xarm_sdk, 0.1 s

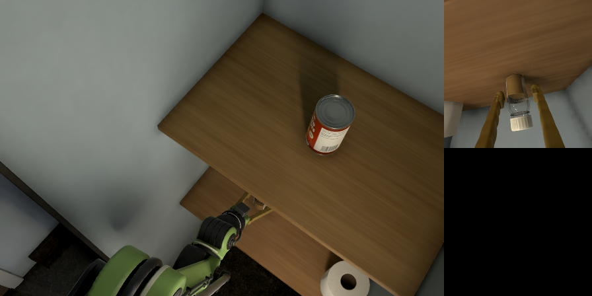R 617 502 45, 65 41 -64, -53 85 0, 62. Camera 386 121 1317, 12 41 -90, 95 -30 -1
arm.set_servo_cartesian([617.4, 502.0, 45.3, 180.0, 49.9, -147.8])
arm.set_gripper_position(549)

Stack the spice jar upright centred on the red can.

arm.set_servo_cartesian([622.3, 504.7, 41.3, 180.0, 49.8, -147.8])
